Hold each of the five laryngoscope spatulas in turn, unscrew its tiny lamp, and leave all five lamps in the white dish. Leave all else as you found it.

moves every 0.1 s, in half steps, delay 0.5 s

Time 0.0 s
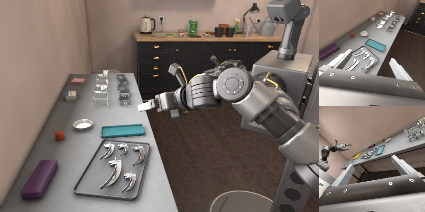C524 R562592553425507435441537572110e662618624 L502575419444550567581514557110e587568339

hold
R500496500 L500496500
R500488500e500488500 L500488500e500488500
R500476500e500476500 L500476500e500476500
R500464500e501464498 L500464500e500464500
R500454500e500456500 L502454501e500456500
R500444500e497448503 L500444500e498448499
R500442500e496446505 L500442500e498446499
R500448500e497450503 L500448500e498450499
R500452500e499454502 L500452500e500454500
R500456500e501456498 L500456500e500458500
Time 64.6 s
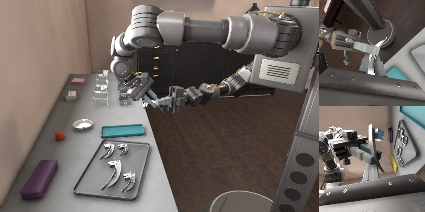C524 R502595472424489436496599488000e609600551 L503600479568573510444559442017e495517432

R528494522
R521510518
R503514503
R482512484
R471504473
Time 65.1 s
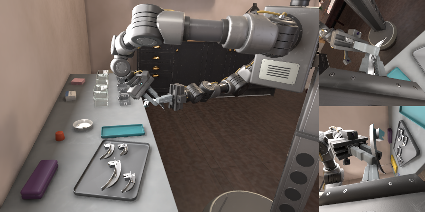C524 R503593473423493437499599490000e609600553 L504598480570571510446561442017e495516432

R479496480
R499488497
R518488516
R528494524
R520508515
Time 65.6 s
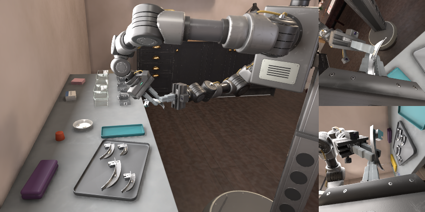C524 R506593475423492436499599489000e611601555 L504598480570571510446561442017e495516432

R502516501
R480512483
R470504475
R480494483
R498488499 L503496503
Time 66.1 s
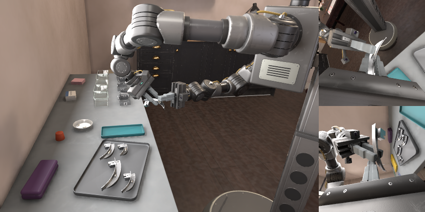C524 R507592476423493437499599489000e612601556 L505598480570571510447561442017e495516432

R518488516
R528496524
R520510515
R502516501
R480512483
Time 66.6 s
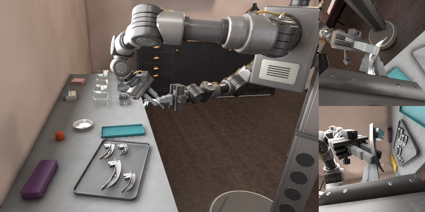C524 R503593472423493436499599489000e609600553 L504598480570571510446561442017e495516432

R470504475
R480494483
R498488499
R518488515
R528496522
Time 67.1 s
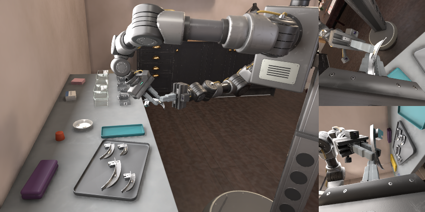C524 R507593476423492436499599489000e612601556 L504598480570571510447561442017e495516432

R520508515
R502516501
R487514487
R484506480
R484504478
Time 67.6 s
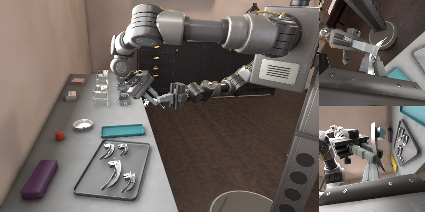C524 R505592474423492436499599489000e610600554 L504598480570571510447561442017e495516432

R490500480
R497494489
R508486501
R530484523
R546486545
